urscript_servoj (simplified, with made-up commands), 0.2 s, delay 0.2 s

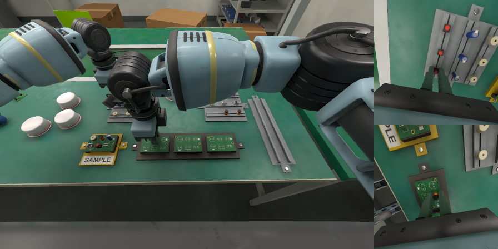R joints 132 -2 -97 89 -83 83 0, 444 96 36, -1 0 -100, 100 1 -1, 15. L joints 121 34 -83 71 84 -93 -53, 645 256 27, 0 0 -100, -100 -1 0, 13. Torso joints 259. Base. Head 0 54. Camera 231 0 399, 58 0 -81, 0 -100 0
right: servoj([2.3077, -0.0398, -1.6895, 1.5549, -1.4533, 1.4537, -0.0030])
right: rq_move(220)
left: servoj([2.1102, 0.5947, -1.4424, 1.2362, 1.4731, -1.6203, -0.9241])
left: rq_move(226)
set_torso([0.259])
set_base([0.000, 0.000, 0.0000])
set_head([-0.0007, 0.9479])

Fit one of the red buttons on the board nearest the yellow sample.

right: servoj([2.3238, -0.0375, -1.6727, 1.5561, -1.4380, 1.4696, -0.0038])
left: servoj([2.1228, 0.5952, -1.4354, 1.2385, 1.4781, -1.6370, -0.9225])
left: rq_move(236)
set_base([0.000, 0.000, -0.0002])
